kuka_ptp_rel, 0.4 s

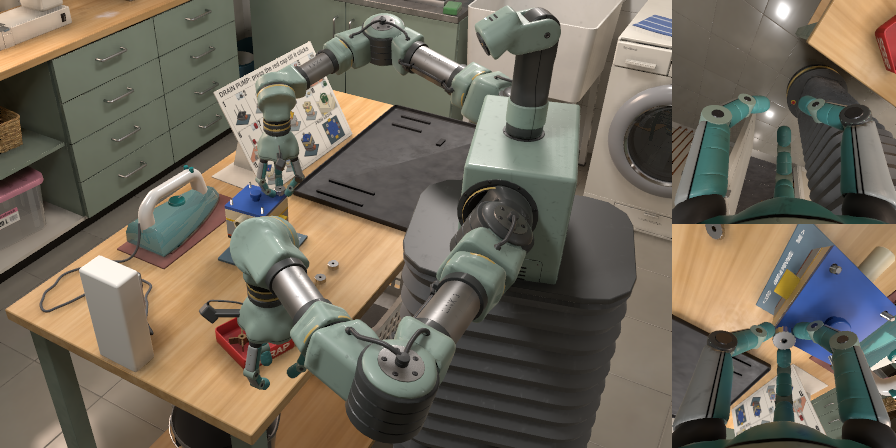R joints 103 34 -112 91 -106 90 -146, 545 -194 158, 1 0 -100, 99 -11 1, 26, tips 0 -20 147, 18 11 147, -19 11 146. L joints 117 82 -105 127 -121 119 -40, 336 403 225, 0 0 -100, 71 -70 0, 37, tips 0 27 146, 23 -13 146, -23 -13 146. Torso joints 431. Base. Camera 14 1153 1060, 23 -79 -57, -96 -28 0

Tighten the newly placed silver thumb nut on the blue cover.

R: PTP_REL {A1 0.13, A2 0.02, A3 -0.26, A4 -0.06, A5 0.24, A6 -0.25, A7 -4.08}
R: GRIP(21.7)
R: SET_thumb({thumb_x 0.0, thumb_y -3.3, thumb_z -0.7})
R: SET_index({index_x 0.8, index_y -0.3, index_z 0.2})
R: SET_middle({middle_x 5.0, middle_y -2.9, middle_z 0.1})
L: PTP_REL {A1 0.02, A2 -0.02, A3 0.02, A4 0.05, A5 0.01, A6 0.02, A7 0.06}
